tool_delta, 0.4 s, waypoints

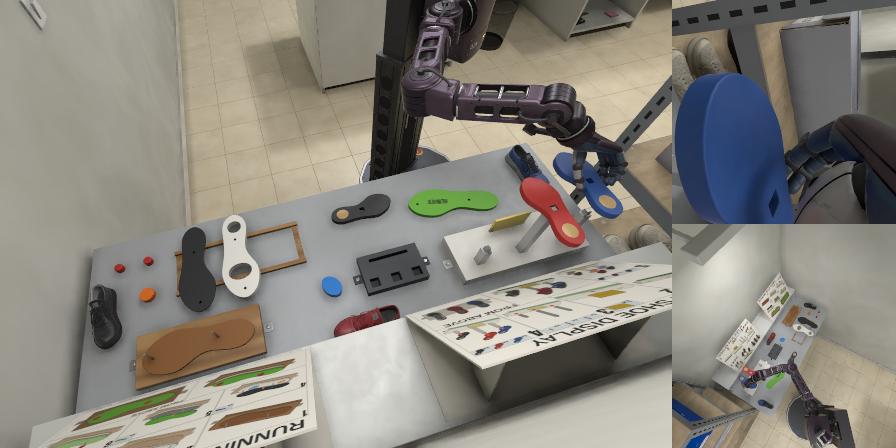R 513 599 472, 19 77 -61, 96 0 29, 39, tips 13 11 105, 17 64 105, 4 63 105, -10 58 103, -23 60 92. Base. Camera 1640, -4 84 54, 100 4 0

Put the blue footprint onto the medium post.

R516529559499499500485t500513498i500492499m500495499r500500500l500500500 B500500500
